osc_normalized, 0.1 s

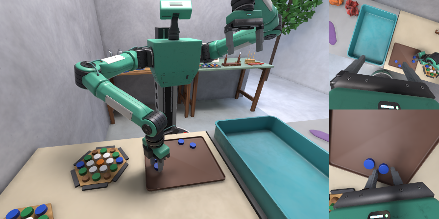R 663 -298 807, 0 0 -100, 91 41 0, 39. L 621 59 1230, 39 1 -92, -4 -100 -3, 110. Base. Camera 1081 -391 1313, -83 26 -50, 30 95 -1

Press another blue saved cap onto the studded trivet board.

[0.000, 0.000, 0.000, 0.000, 0.000, 0.000, 0.29, 0.000, 0.000, 0.000, 0.000, 0.000, 0.000, -1.00, 0.000, 0.000, 0.000]
